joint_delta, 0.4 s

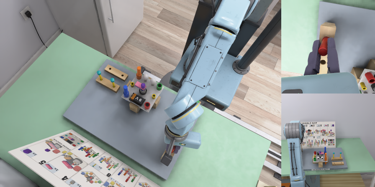R joints -5 13 -2 106 -3 47 145, 559 51 146, 35 12 -93, 35 -94 1, 13. Torso joints 352. Camera 713 26 852, -35 -20 -91, -51 86 1

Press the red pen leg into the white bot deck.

R499494498482488528496487
